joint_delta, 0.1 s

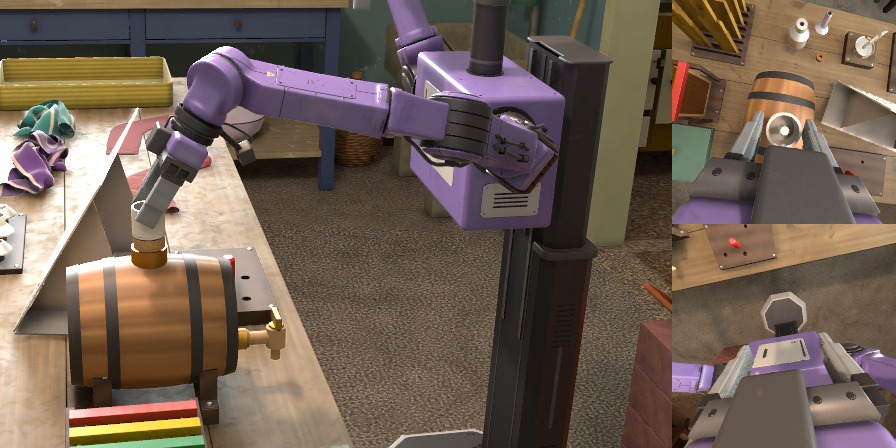R joints 161 20 79 81 96 147 -171, 290 -42 500, 0 0 -100, 0 -100 0, 94. L joints 126 46 60 61 -49 -83 34, 688 407 295, 50 -1 -86, 0 -100 0, 56. Torso joints 658. Camera 777 1874 874, -22 -90 -38, -97 22 4

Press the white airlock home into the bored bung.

R499501500501500499501500 L504485503475515483496500
